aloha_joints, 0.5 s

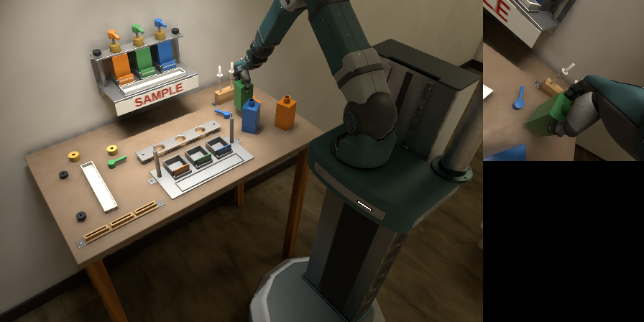R joints 102 46 97 -1 -5, -61 -613 968, -5 0 -100, -15 -99 0, 47, tips 15 14 125, 21 76 125, 4 76 125. Torso joints 750. Base. Camera 718 364 1720, -46 -58 -67, -79 61 2
[1.785, 0.810, 1.700, -0.019, -0.083, 0.49, 0.015, 0.014, 0.125, 0.021, 0.076, 0.125, 0.004, 0.076, 0.125, 0.750, 0.000, 0.000, 0.000]

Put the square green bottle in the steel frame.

[1.767, 0.749, 1.790, -0.044, -0.088, 0.34, 0.018, 0.055, 0.112, 0.020, 0.048, 0.117, 0.005, 0.061, 0.121, 0.750, 0.000, 0.000, 0.000]
